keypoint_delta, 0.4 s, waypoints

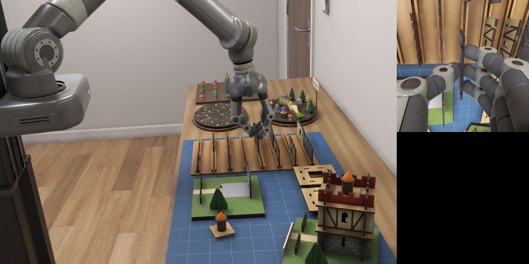R 129 494 1226, 14 99 0, 99 -14 -2, 0, tips 0 -13 176, 30 8 178, 0 8 178, -30 9 178. Base. Camera 624, -3 37 93, 100 8 0

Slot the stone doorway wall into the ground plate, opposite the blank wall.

R425487428525497499533490499t500522489i500489496m500487494r500490495
